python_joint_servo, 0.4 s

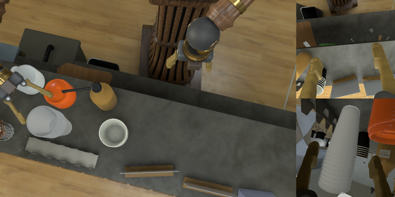R joints 114 60 28 54 14 -64 -104, 575 -492 136, 54 68 -50, -78 62 0, 100. L joints 149 -10 39 88 -14 -63 45, 430 -23 240, 0 0 -100, 0 100 0, 100. Torso joints 613. Camera 691 -127 1015, -19 -1 -98, -7 100 0
right.servo_j([1.986, 1.055, 0.488, 0.941, 0.246, -1.111, -1.823])
right.gripper.move(0.100)
left.servo_j([2.609, -0.171, 0.674, 1.529, -0.244, -1.093, 0.778])
left.gripper.move(0.100)
torso.move(0.613)

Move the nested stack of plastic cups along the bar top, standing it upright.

right.servo_j([1.970, 1.039, 0.498, 0.941, 0.257, -1.097, -1.823])
